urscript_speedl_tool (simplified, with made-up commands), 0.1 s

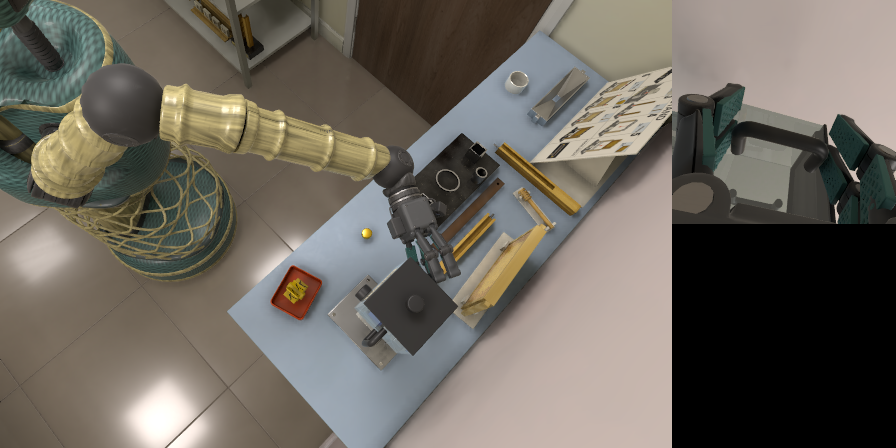R 232 781 173, 34 9 -94, 8 -99 -7, 77. Base. Camera 1091, 5 94 33, 100 -5 0

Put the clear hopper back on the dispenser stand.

speedl(in_tool([-0.005, -0.029, -0.016, 0.00, 0.00, 0.00]), a=5)
rq_move(112)
set_base([0.000, 0.000, 0.00])
